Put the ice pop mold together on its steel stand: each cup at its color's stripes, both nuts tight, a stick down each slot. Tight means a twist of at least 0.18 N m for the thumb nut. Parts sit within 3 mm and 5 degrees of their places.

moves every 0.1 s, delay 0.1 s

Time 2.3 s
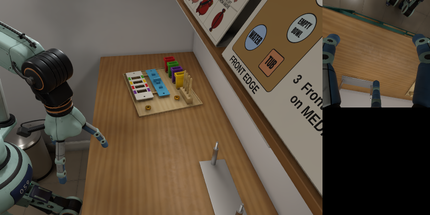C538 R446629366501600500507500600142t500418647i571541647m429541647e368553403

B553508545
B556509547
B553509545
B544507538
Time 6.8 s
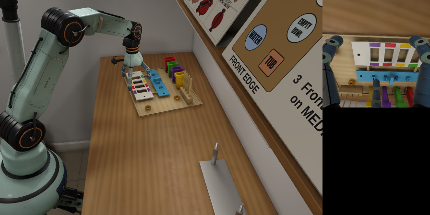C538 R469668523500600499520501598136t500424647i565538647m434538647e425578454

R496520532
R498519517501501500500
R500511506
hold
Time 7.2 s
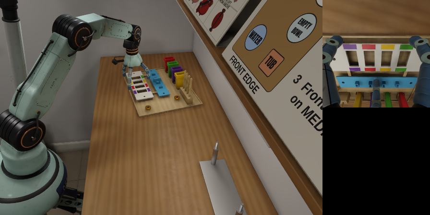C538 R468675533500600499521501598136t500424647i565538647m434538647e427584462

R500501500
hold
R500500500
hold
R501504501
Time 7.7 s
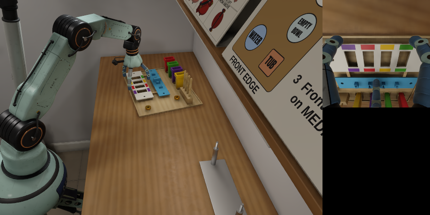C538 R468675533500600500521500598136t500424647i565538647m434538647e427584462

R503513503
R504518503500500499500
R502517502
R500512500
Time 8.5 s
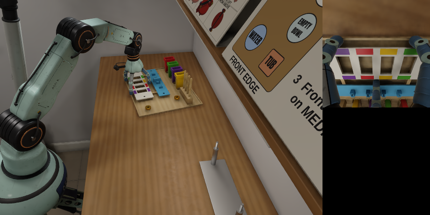C538 R469683534501600500521500598135t500424647i565538647m435538647e428587464

hold
Ri496498500m504498500
Rt500502500i496498500m504498500
Rt500502500i496498500m504498500
Ri496498500m504498500
Rt500503500i496498500m500500499
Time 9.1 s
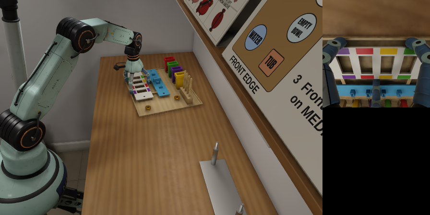C538 R469683534501600500521500598120t500431647i558533647m441534646e428587464

Rt500503500i501500500m499500500
Rt500504500
Rt500504500
hold
Rt500503500
Rt500501500m501500500
Rt500502500i494497501m507496501
Rt500507501i488493502m513492502
Rt500511501i484491501m517490502
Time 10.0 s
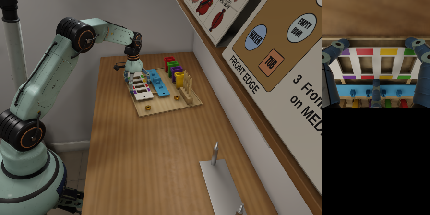C538 R469683534501600500521500598116t500435647i557533647m441534647e428587464

Rm516490502
Rt500511500i488497500m517489501
Ri490499500m518488501
Ri490500500m516488501
hold
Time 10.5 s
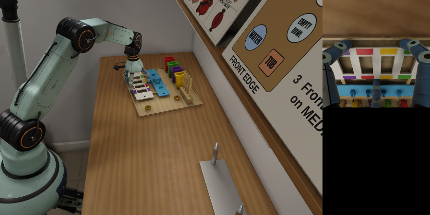C538 R469683534501600500521500598109t500440647i553527648m441534647e428587464

R501494498t500508500i489501500
R503483495
R508474485
R515472470500501500500
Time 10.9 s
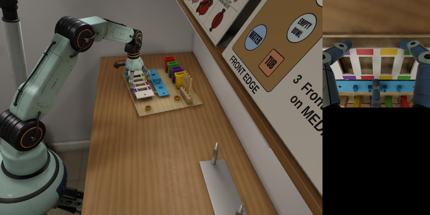C538 R471676531501600500521500598109t500440647i551529648m440534646e428584461

R521475457500502500500i490495500m518490501
R524479449500502500500
R526482446500502500500
R527484444i489498500
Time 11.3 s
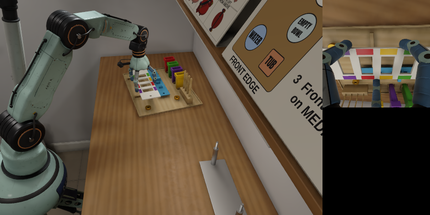C538 R481667509501600501524499597108t500440647i552526647m441535646e427575446

R527486444499502500500
R527489444499503500500m516488501
R528491443
R528492443499502500500i488499500
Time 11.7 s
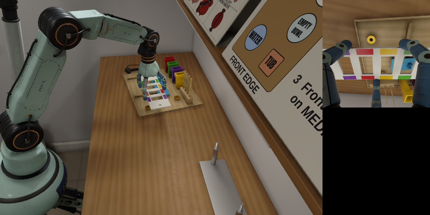C538 R491662487501600501527499596108t500440647i552526647m441534646e427571437

R528492443499503500500
R528493443499503500500
R528493443499503500500
R527493443499503499500
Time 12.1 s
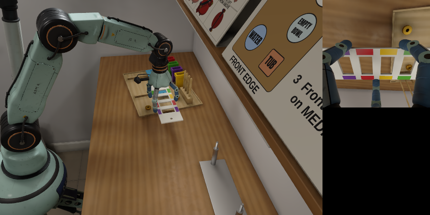C538 R504659459500600501531499595108t500440647i551527647m440534646e429569426

R527493444500502499500
R528493443500502500500i489500501m517488502
R528493444499503499500
R528493444499503496500
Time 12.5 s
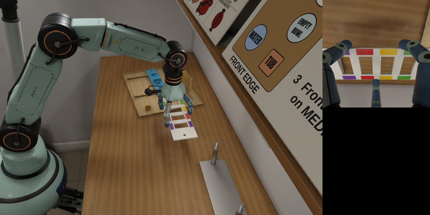C538 R516655434501600501535499594108t500440647i551528648m440534646e433571419

R527493444500503494500i490496500m519490502
R526495443500502494500
R527497442500502493500
R527499443501502492500
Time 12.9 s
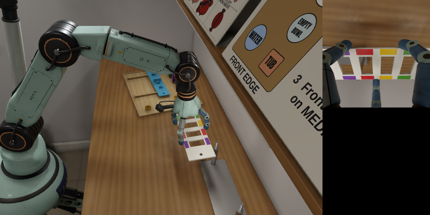C538 R527653412508600502537495593108t500440647i551526648m441534646e436572413

R527500443501502492500
R527502443500502493500
R527503448500502494500i489499500m517489501
R527504456500502495500
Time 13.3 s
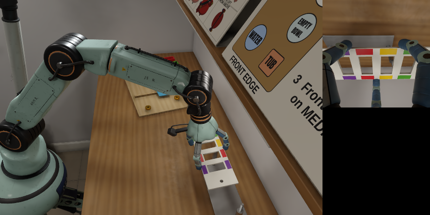C538 R538654386518598503539490592107t500440647i551526648m441534647e442577404

R523503469500501500500
R516502485499500506500
R512502495498500510500
R511502498498500511500
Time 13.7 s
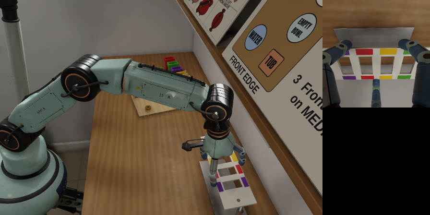C538 R547655375512599502540493591107t500440647i551526648m441534646e456593395

R510502498498500511500i488500500
R505502499499500507500
hold
hold
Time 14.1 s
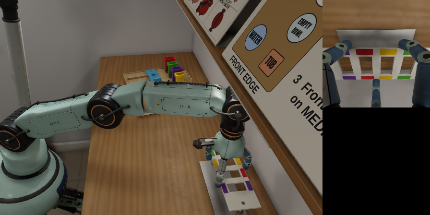C538 R550655374501600501541499591107t500440647i551527648m440534646e466611393

hold
hold
R499500500
R498500499499499500500
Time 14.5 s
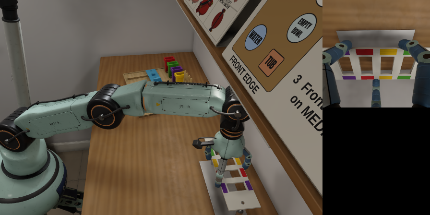C538 R549655374501600501541499591107t500440647i551527648m440534646e466610393

hold
R500501500500500500500
R500504500
R500505500
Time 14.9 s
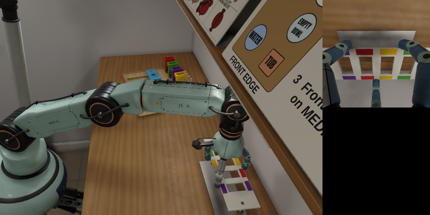C538 R549656374501600500540499591107t500440647i550527648m440534646e465609393

R500505500
R500498500i489500500m517488502
hold
hold
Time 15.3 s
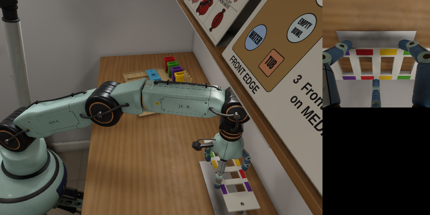C538 R549656374501600500540499591107t500441647i550527648m440534646e465609393

Rm518489502
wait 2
R499500499
R499502499
R499504499
R499505499501500500500t500506500
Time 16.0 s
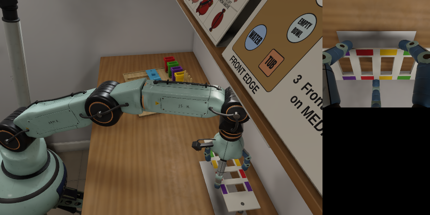C538 R549657374501600500540499592107t500441647i550527648m439534646e465608393

R500505499
R500506500
R499506500
R499505500
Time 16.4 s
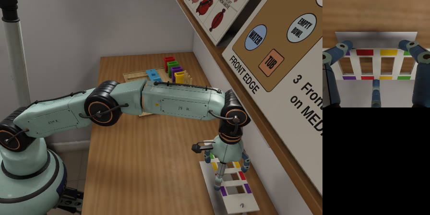C538 R549659374501600501540499592107t500442647i550528648m439535646e465608393

R500505500m519489502
R500505500
R499505500
R499505500
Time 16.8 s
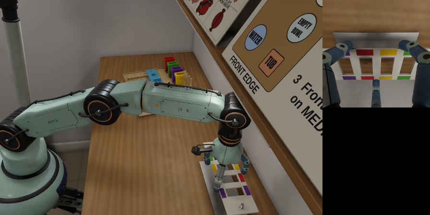C538 R549661374501600501540499592107t500442647i550528648m439535646e464607393

R500505500
R500505500
R500504500i489499500
hold
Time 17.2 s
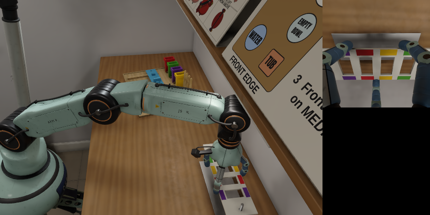C538 R549664374501600501540499592107t500442647i550528648m439535646e464607394

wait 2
Rt500503500i494500500m511494501
Rt500501500i499500500m501499500
Rt500498500i502501500m498501500
Rt500496500i504502500m497502500
Rt500488500i511507500m493504501
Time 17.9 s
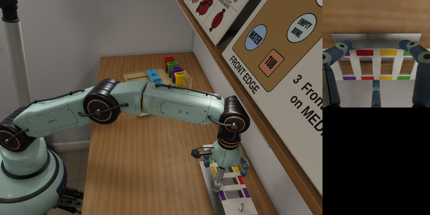C538 R549664374501600501540499592111t500440647i551528648m437536646e464607394

Rt500486500i512508500m493504501
Rt500490500i509506499m498501501
Rm504498500
Rm506497500
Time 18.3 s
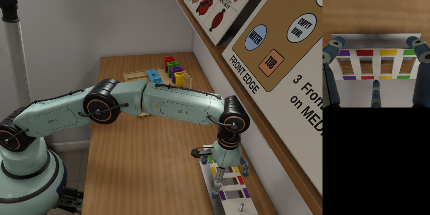C538 R549664374501600501540499592133t500427647i563536648m432539647e464607394

Ri501501499
hold
hold
R500495500
R499484500
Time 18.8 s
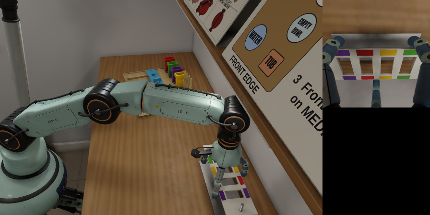C538 R549664374501600501540499592131t500426647i564536647m436537647e464607394

R499481500
R500489500
hold
hold
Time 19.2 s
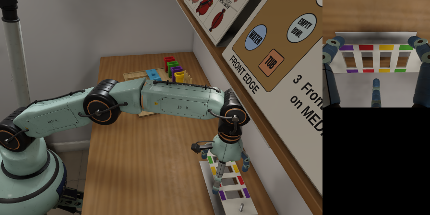C538 R549658374501600501540499592131t500426647i564537647m436537647e464607393

hold
R491498498t500510500i491495500m509495500
R480496497t500511500i490494500m510494500
R469494496i490494500m510494500
